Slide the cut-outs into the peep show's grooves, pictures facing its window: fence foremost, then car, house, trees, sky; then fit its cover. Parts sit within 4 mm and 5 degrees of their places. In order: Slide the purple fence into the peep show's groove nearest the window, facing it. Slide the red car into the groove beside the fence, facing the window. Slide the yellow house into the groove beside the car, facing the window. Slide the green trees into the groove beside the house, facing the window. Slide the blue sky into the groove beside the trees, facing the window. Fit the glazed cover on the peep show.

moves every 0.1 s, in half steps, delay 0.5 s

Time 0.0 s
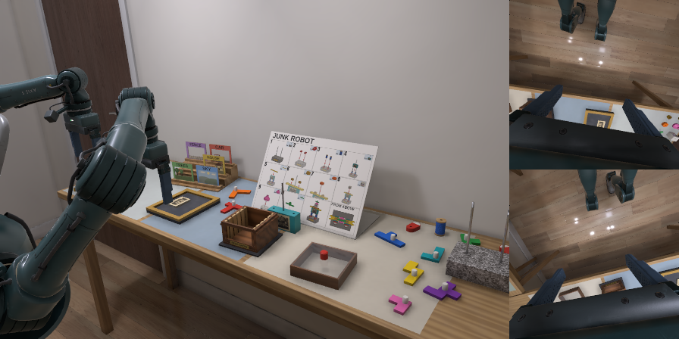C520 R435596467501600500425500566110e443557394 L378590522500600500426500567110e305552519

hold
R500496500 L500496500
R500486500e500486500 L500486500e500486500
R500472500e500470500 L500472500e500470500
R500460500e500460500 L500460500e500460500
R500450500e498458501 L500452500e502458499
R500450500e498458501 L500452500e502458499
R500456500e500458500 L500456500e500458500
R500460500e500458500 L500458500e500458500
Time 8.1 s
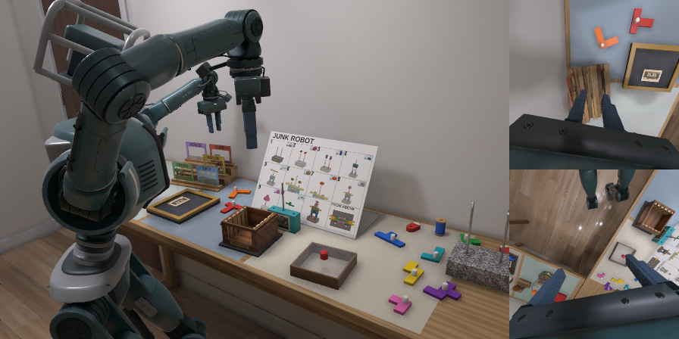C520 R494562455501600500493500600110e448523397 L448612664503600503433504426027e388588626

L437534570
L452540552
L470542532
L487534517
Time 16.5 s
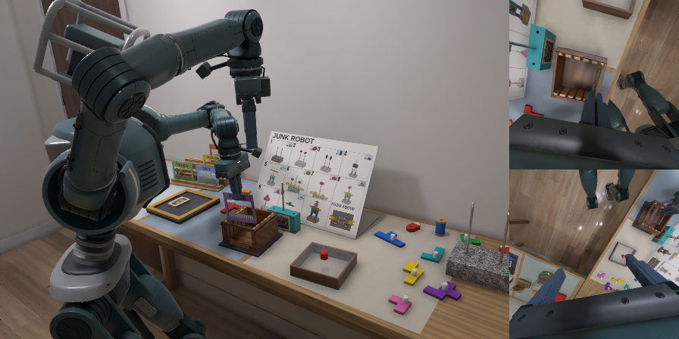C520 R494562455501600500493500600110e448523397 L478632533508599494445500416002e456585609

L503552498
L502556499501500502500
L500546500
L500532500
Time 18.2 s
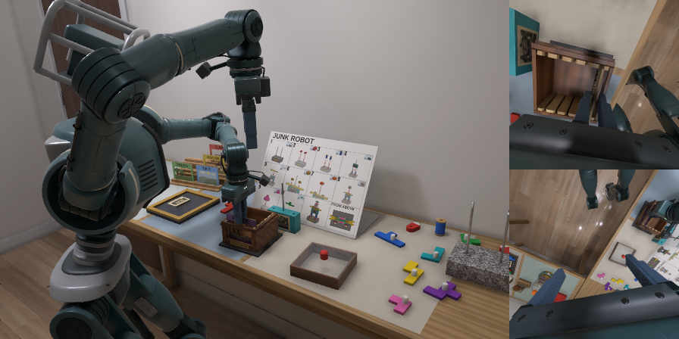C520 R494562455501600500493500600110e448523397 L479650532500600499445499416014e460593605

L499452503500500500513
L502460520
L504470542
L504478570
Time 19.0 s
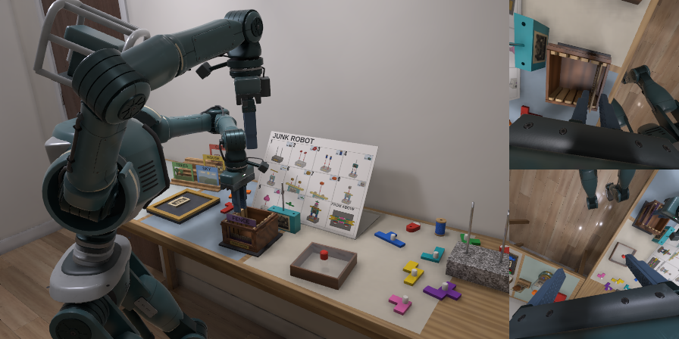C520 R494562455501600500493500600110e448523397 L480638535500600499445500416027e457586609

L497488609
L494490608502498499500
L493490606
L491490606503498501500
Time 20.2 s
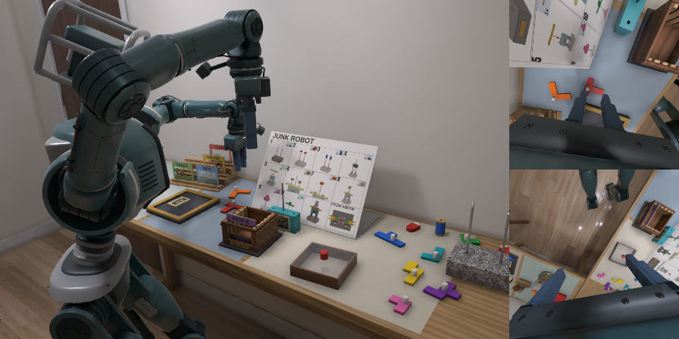C520 R494562455501600500493500600110e448523397 L477630602502600502449502414027e405580629

L470494602503498501500e476502498
L466496604503498501500e478506499
L464496600502498499500
L461496600502498499500
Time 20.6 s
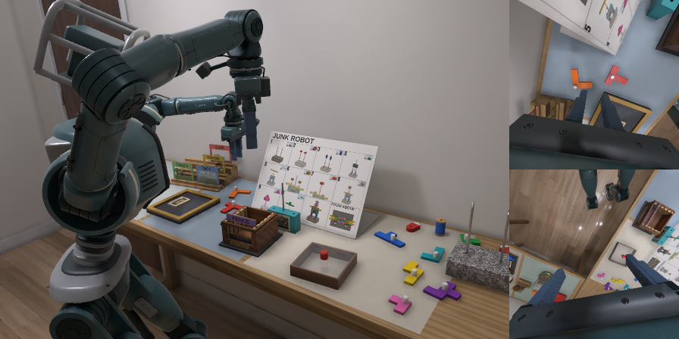C520 R494562455501600500493500600110e448523397 L473628625501600503450503413027e396578628

L460498601
L460500598
L458502594503500501500
L465504574
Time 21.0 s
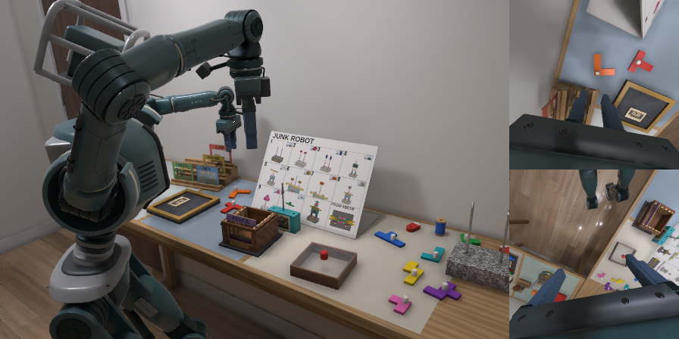C520 R494562455501600500493500600110e448523397 L466627647502600504452504413027e392579627

L473506556
L485508534
L494510517
L499510505
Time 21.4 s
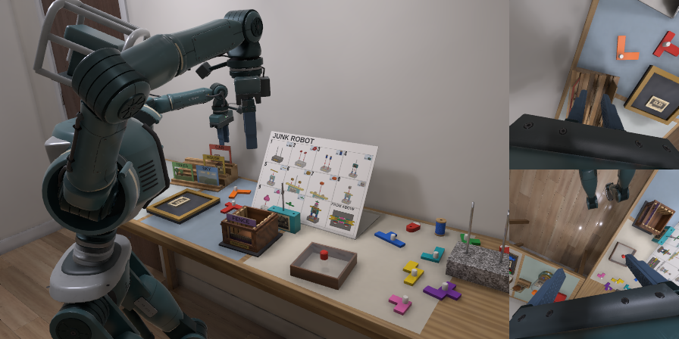C520 R494562455501600500493500600110e448523397 L457626669502600504452505412027e392578627

L498508501
hold
hold
hold
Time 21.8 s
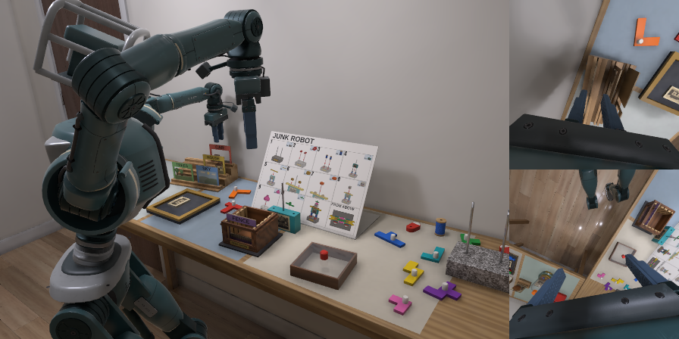C520 R494562455501600500493500600110e448523397 L452628680502600505452505412027e394578628

hold
hold
hold
L499500498
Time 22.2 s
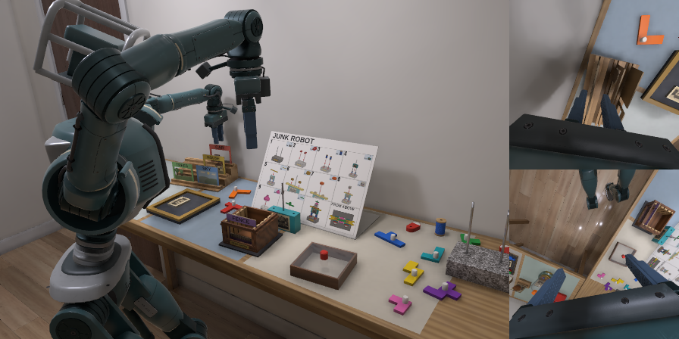C520 R494562455501600500493500600110e448523397 L452629680502600505452506412027e394578628

hold
L500500500
hold
L500502500
L500516500499498498500
L499530503498498497500
L499534503
L500532500
L500520500
hold
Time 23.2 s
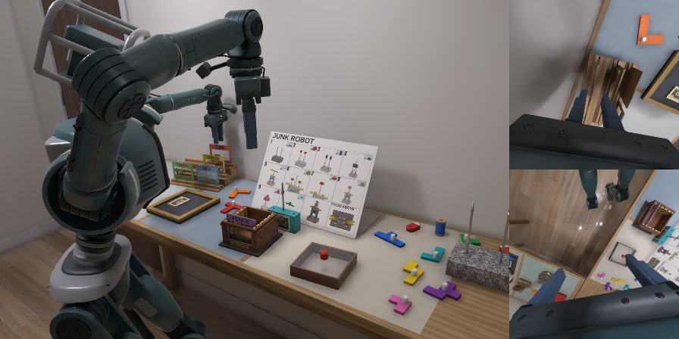C520 R494562455501600500493500600110e448523397 L452630680502600505452506412027e394578628

hold
L502500499500500500473
hold
hold
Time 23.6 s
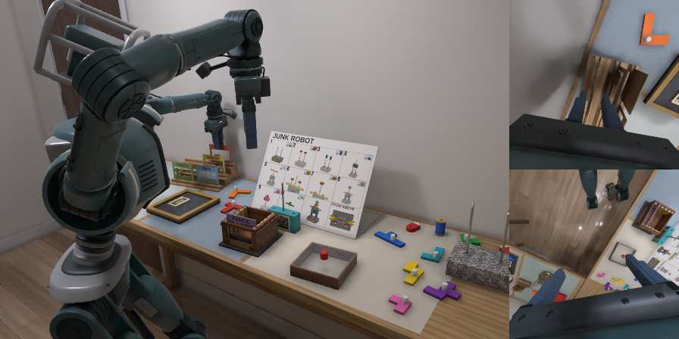C520 R494562455501600500493500600110e448523397 L452637680503600504453505412027e394578628

hold
hold
hold
hold
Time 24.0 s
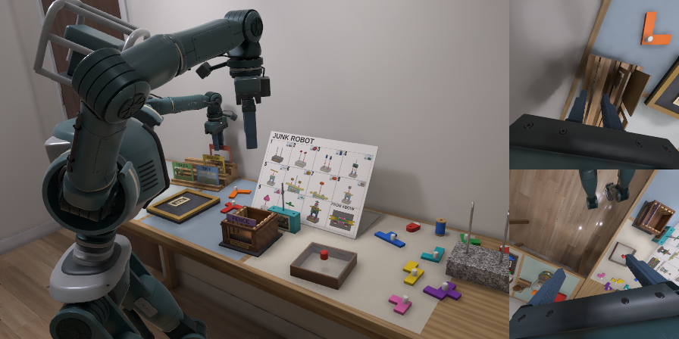C520 R494562455501600500493500600110e448523397 L452637680504600504453505412017e394578628

hold
L499482498
L499464498
L501446497
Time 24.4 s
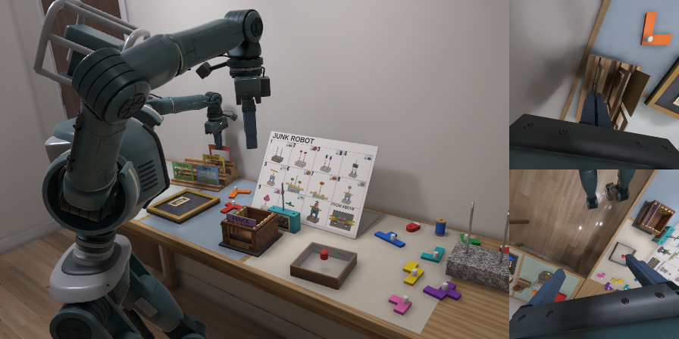C520 R494562455501600500493500600110e448523397 L452637680504600504453506412002e394578628

L504434491500500500500e498504501
L517434466e496506500
L531440439
L540452418
L543462407497502499500
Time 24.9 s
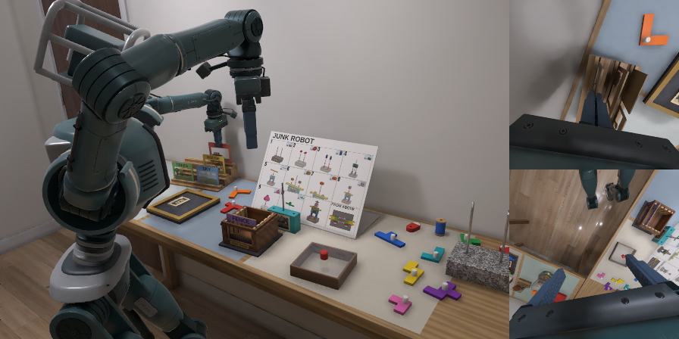C520 R494562455501600500493500600110e448523397 L452632680504600504453505412002e393578628

L544472402496502498500
L542480398496502498500
L542484394496502498500
L539486393495502499500
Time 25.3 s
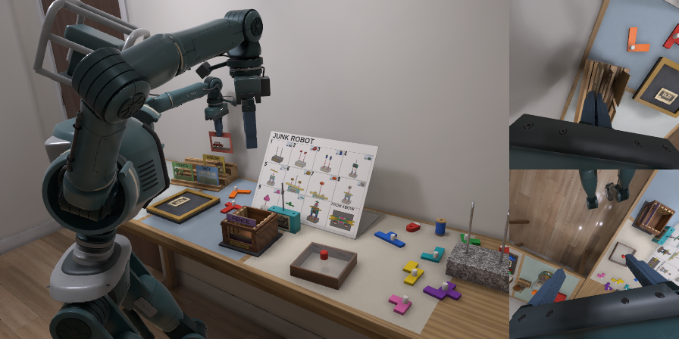C520 R494562455501600500493500600110e448523397 L456618671504600505453506412002e392578627

L535490395495502499500
L534494393496504498500
L532496393
L529496392496502498500
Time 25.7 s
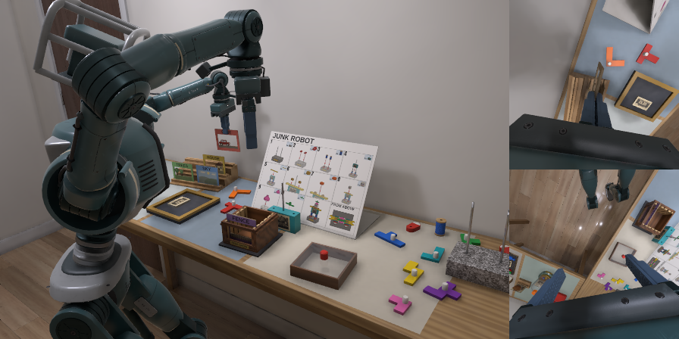C520 R494562455501600500493500600110e448523397 L465612649505600503452506413002e393578628

L527498389495502499500
L523500391495502499500
L521500390496504498500
L519502391496504498500
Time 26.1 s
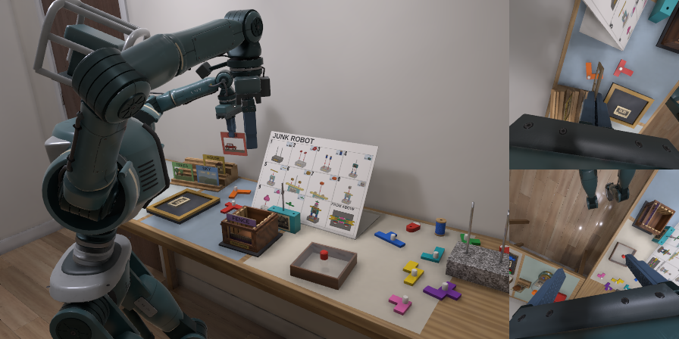C520 R494562455501600500493500600110e448523397 L473610626506600501450504414002e398578628

Re501500502 L516504390e564496494
L515508389497502499500e568494492
L512508391496502498500e572492485
L506512389e580496478
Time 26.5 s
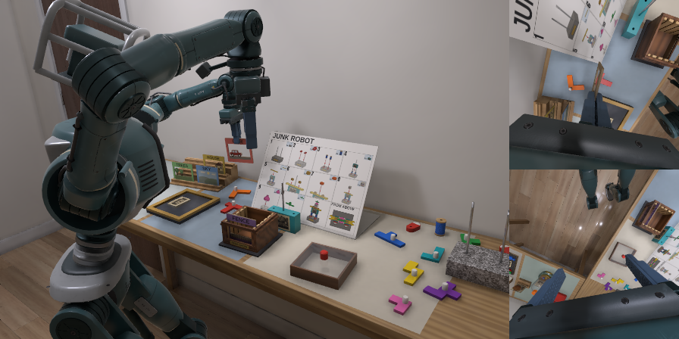C520 R494562455501600500493500600110e448523397 L478610602507600499449503414002e409579628

L505514390497502499500
L503518391497502499500
L501524392
L499530396497500499500
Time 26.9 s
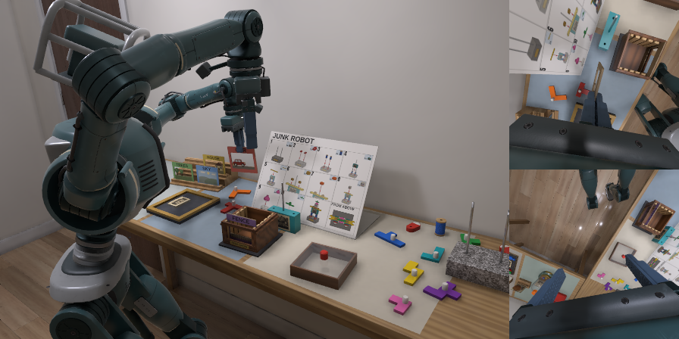C520 R494562455501600500493500600110e448523397 L481611578508600497447502415002e424578626

L499532419
L497532444
L498528469
L499522487
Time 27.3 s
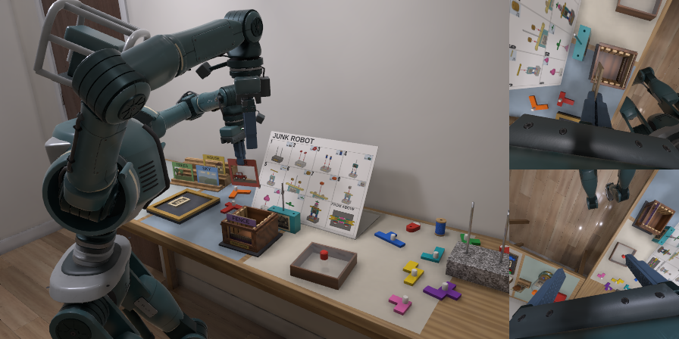C520 R494562455501600500493500600110e448523398 L482614554509600496446501416002e443578619

L501514497
L500508500
hold
hold
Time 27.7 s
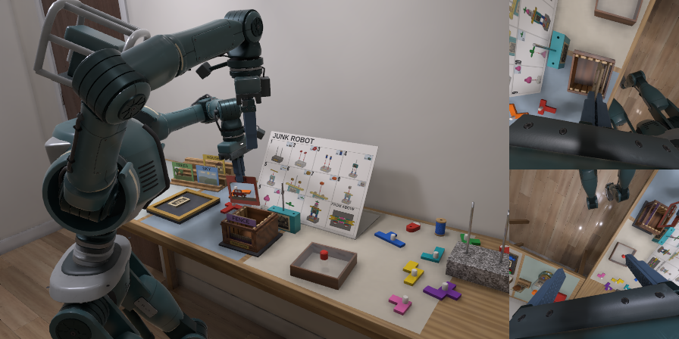C520 R494562455501600500493500600110e448523398 L481621538509599495446500416002e454580611

hold
L501522502500502500500
L501542502
L501542502500502500500
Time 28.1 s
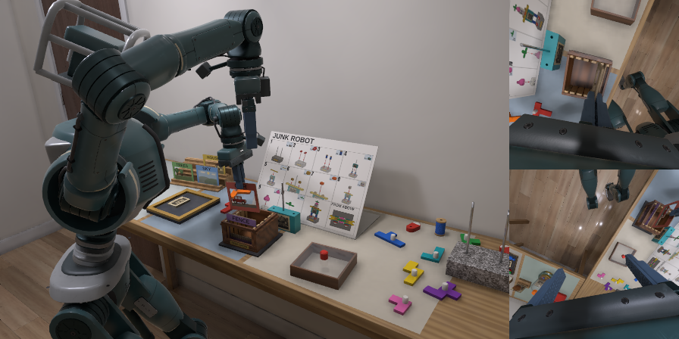C520 R494562455501600500493500600110e448523398 L481624537509599494446500416002e454581611

L498532501
L497522502
L495514503
L498512501503500505500
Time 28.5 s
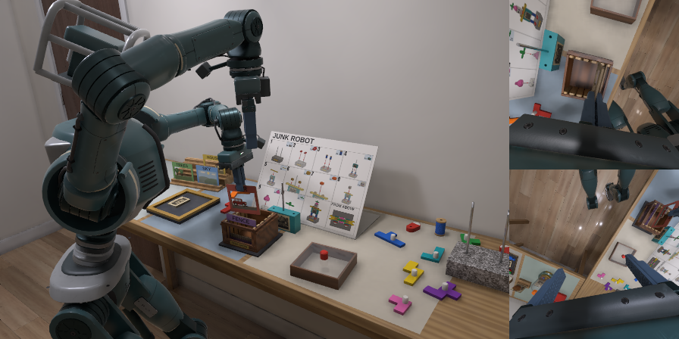C520 R494562455501600500493500600110e448523397 L481629537509599494445500416002e454584612

L503518498506500510500
L507532496507500512500
L507544496507500512500e521512481
L505552497505500509500
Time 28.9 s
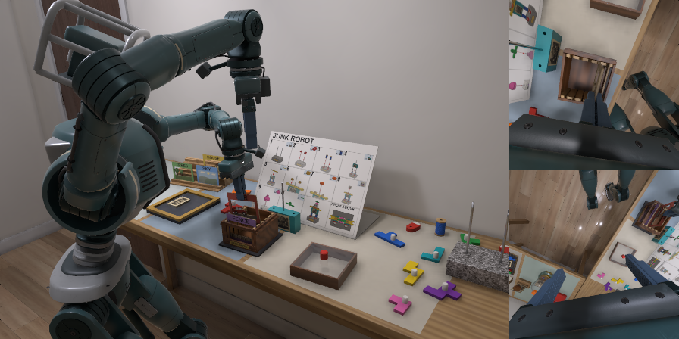C520 R494562455501600500493500600110e448523397 L481634538509599494445500417002e453586612

L502554499
L500544500
L500530500
L499516498
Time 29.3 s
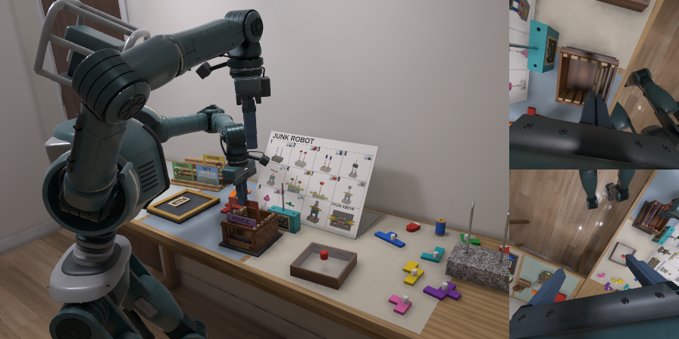C520 R494562455501600500493500600110e448523397 L482640537502600499445500416002e457588609

hold
hold
L500506500
L500506500500500500512
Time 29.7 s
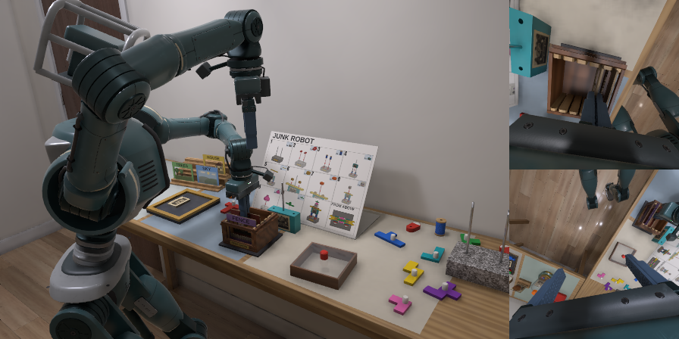C520 R494562455501600500493500600110e448523397 L482650537500600499445500416002e457592608

hold
hold
hold
hold
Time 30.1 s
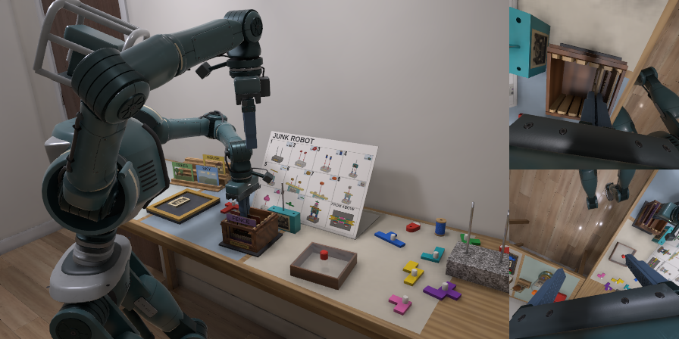C520 R494562455501600500493500600110e448523397 L482650537500600500445500416002e457592608

hold
L500484500
L500466500
L500454500
L501452502500500500508
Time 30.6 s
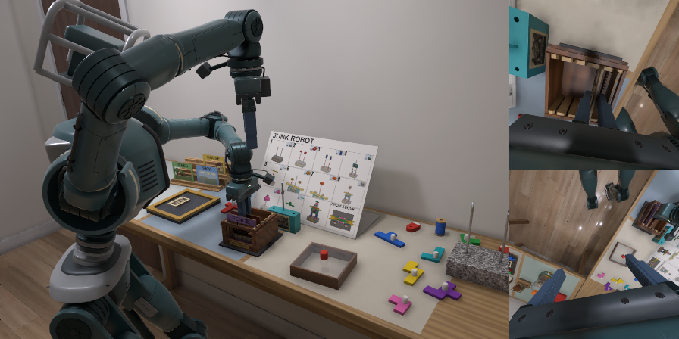C520 R494562455501600500493500600110e448523397 L482650536500600500445500416014e457593608

L500462516
L499472538
L496480568
L496484591
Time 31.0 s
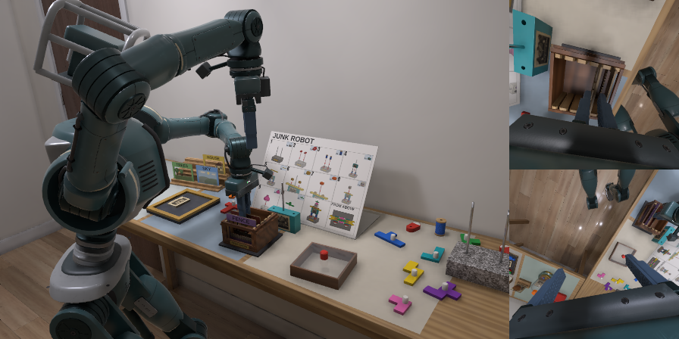C520 R494562455501600500493500600110e448523397 L482644537501600500445500416014e457590608

L494488604500498500500
L490490604
L486492606501498502500
L486492606501498502500
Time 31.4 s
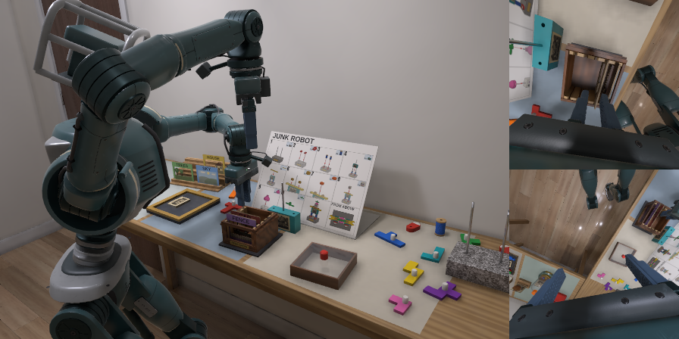C520 R494562455501600500493500600110e448523397 L482637545501600500445500416022e451586613

L484494607
L482494606500498500500
L477494607500496500500
L476494605
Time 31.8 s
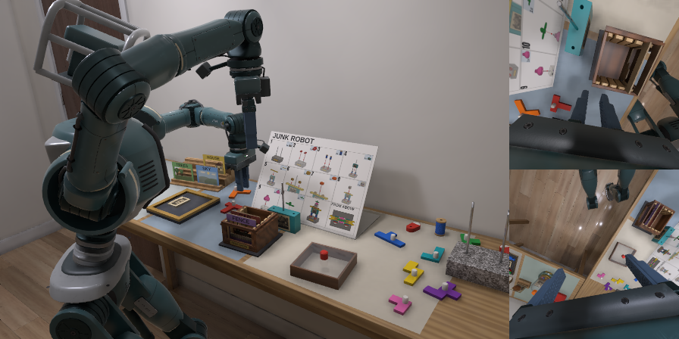C520 R494562455501600500493500600110e448523397 L480635567501600499446500416022e431584624

L473496604503498501500
L471498603503498501500
L469498604501496502500
L468496603e449496496
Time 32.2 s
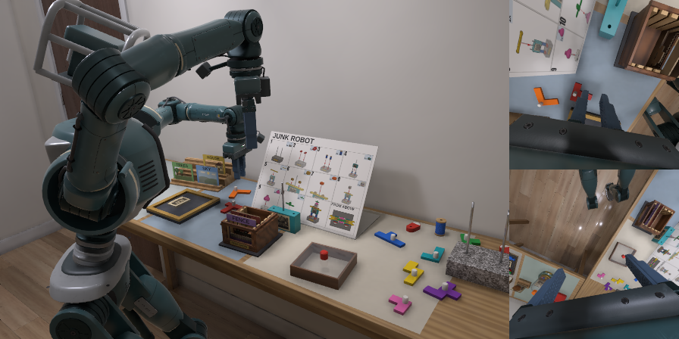C520 R494562455501600500493500600110e448523397 L476633590501600499448499415022e411581628

L466498599500498500500e455498494
L463498599e458498492
L460500598500498500500e465496493
L459500599e473496493
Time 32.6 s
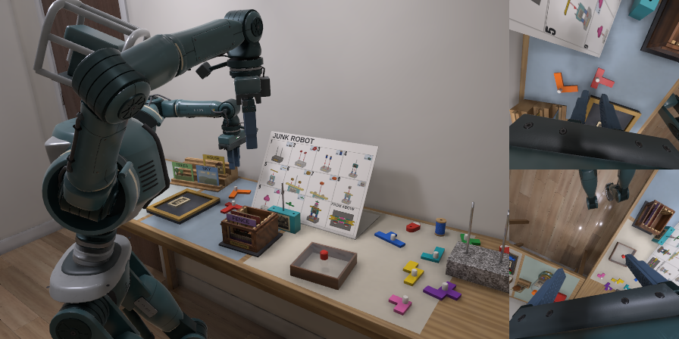C520 R494562455501600500493500600110e448523397 L470633613500600500450500414022e396578628

L456500598503498501500e478496494
L454502595503498501500e484500496
L453504593
L453506589
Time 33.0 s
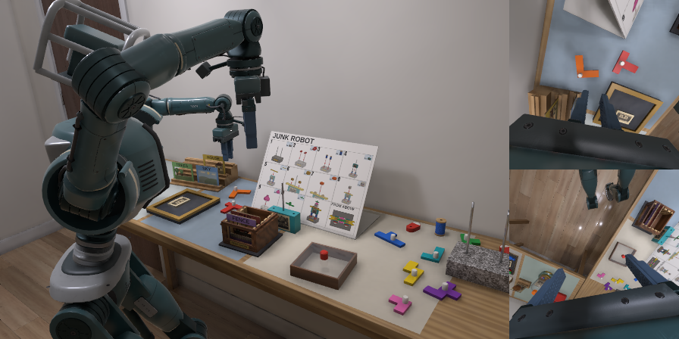C520 R494562455501600500493500600110e448523397 L463632635500600499451499413022e388578626

L461508572
L472510551
L483512531
L492512514
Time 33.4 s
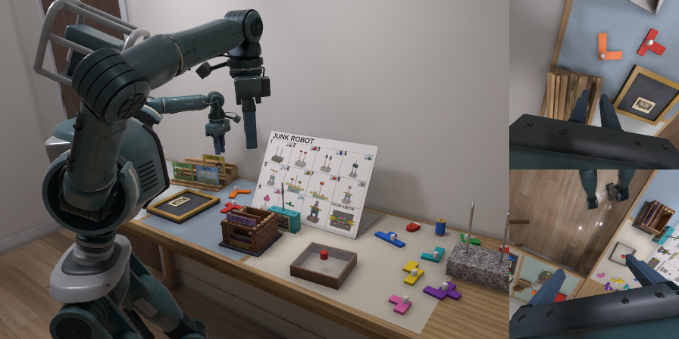C520 R494562455501600500493500600110e448523397 L453633656500600499452500412022e384577625

L498510504500498500500
L500506500
L502504499
hold
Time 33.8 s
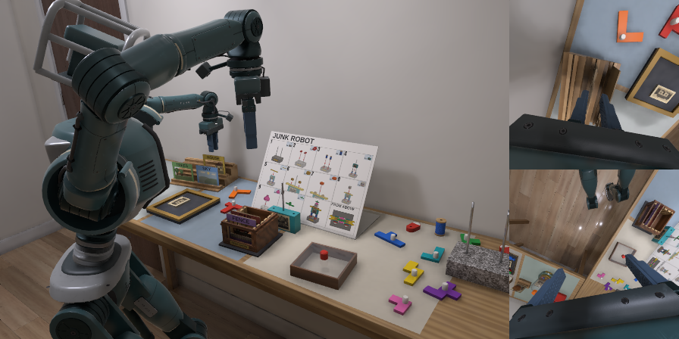C520 R494562455501600500493500600110e448523397 L446635668500600500452500412022e384577626

hold
hold
L498516501
L498532501
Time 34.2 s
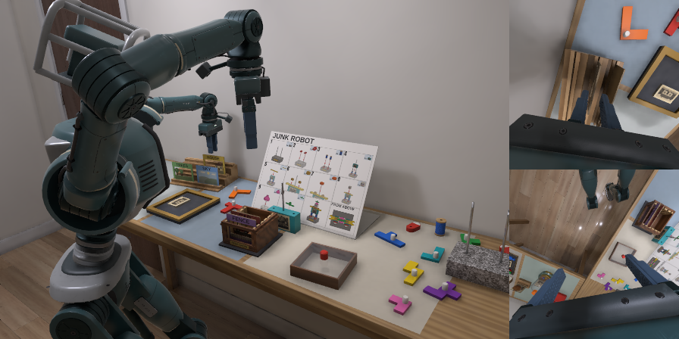C520 R494562455501600500493500600110e448523397 L446637669500600500453500412022e384577626

L499538503
L500534500
L500522500
hold
hold
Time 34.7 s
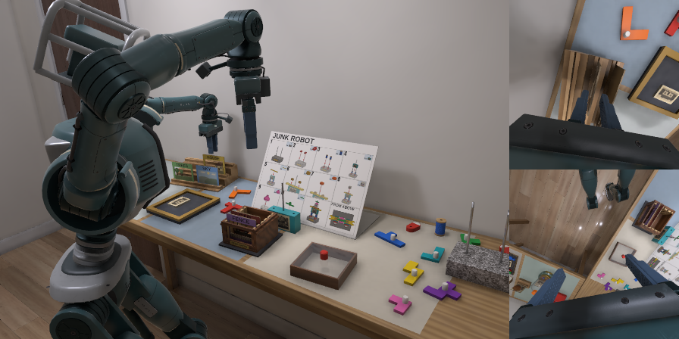C520 R494562455501600500493500600110e448523397 L446639669500600500453500412022e385577626

L500500500502500499478
hold
L498500501500500500500
hold
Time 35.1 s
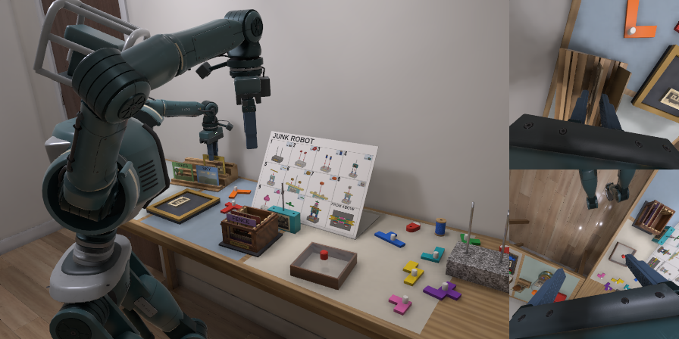C520 R494562455501600500493500600110e448523397 L446645669500600499453500412022e386577626

hold
hold
hold
hold
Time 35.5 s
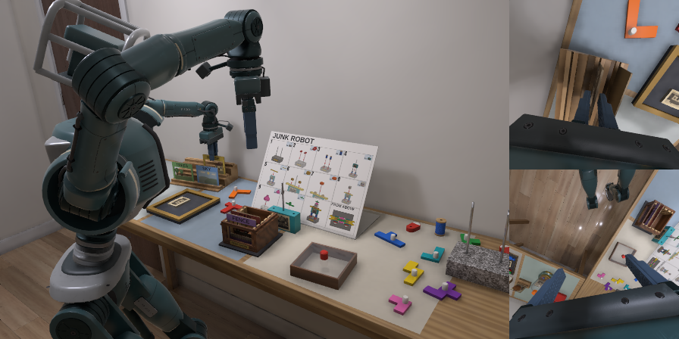C520 R494562455501600500493500600110e448523397 L446645669501600500453501412006e385577626

L500484500
L502466499
L501450497e492504498
L505442492e495506499
L518444471
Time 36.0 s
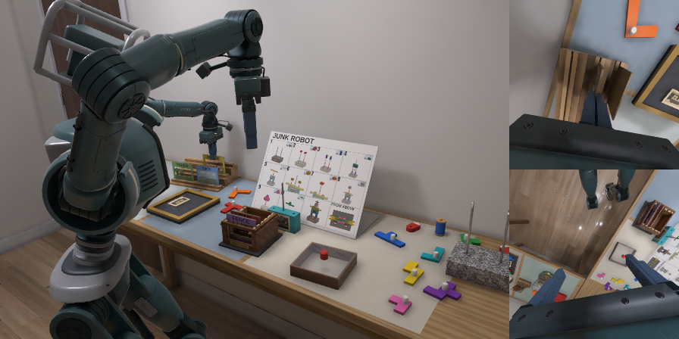C520 R494562455501600500493500600110e448523397 L446645669501600500453500412002e385577626

L532450444
L545460422499502498500
L550470412
L550478408496502498500
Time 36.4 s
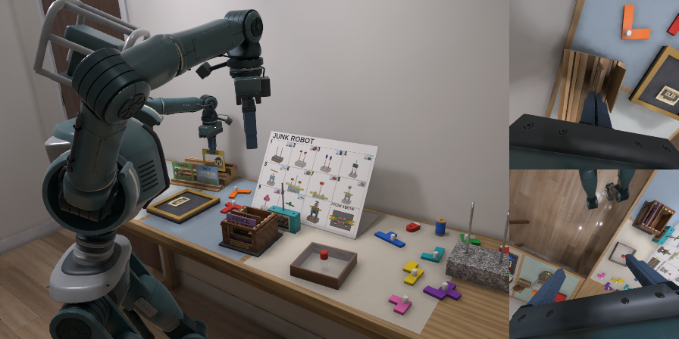C520 R494562455501600500493500600110e448523397 L446635668501600500452500412002e384577625

L548482404
L546484401498502497500
L545486399498502497500
L540490399496502498500
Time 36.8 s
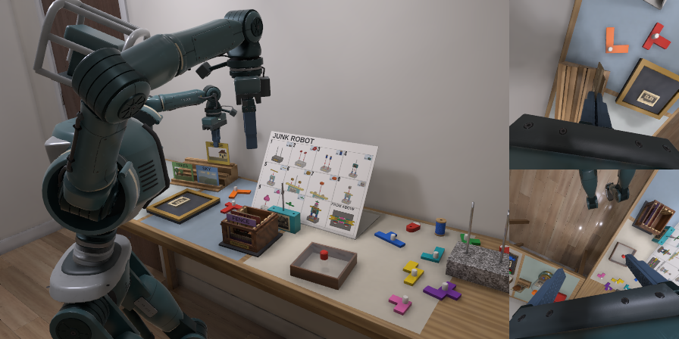C520 R494562455501600500493500600110e448523397 L455626653501600500452501412002e384577625

L539492400496502498500
L539492400498504497500
L537494397498504497500
L532494397
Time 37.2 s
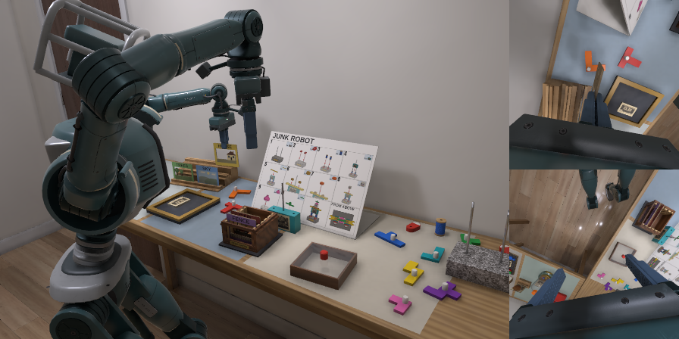C520 R494562455501600500493500600110e448523397 L465622631503600499451501413002e388577627

L530496394496502498500
L529496392
Re499500498 L527498393498502497500e572504497
L523498393498502497500
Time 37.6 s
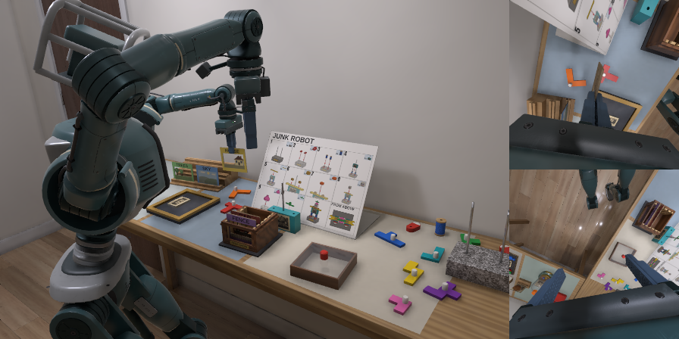C520 R494562455501600500493500600110e448523397 L473621609505600497448500414002e398578628

L521498394498502497500
L518502394496502498500
L517504392
L514506394499502498500
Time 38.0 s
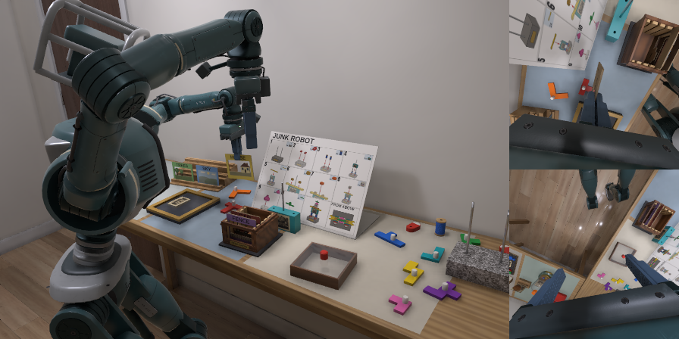C520 R494562455501600500493500600110e448523397 L479620586507600496447500415002e413580628

L510508396e596498457
L507510414
L504510437
L501510462
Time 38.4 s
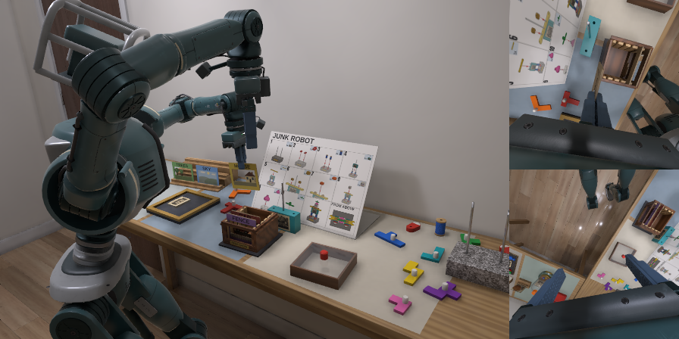C520 R494562455501600500493500600110e448523397 L482620563508600495446500416002e432580624

L500510481
L500510493
L502508499
hold
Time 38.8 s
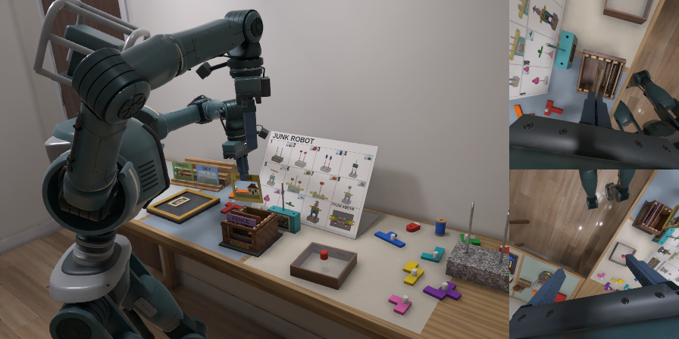C520 R494562455501600500493500600110e448523397 L484622544509599495445500416002e449581615

hold
hold
L495496503492500491500
L492494507488500484500
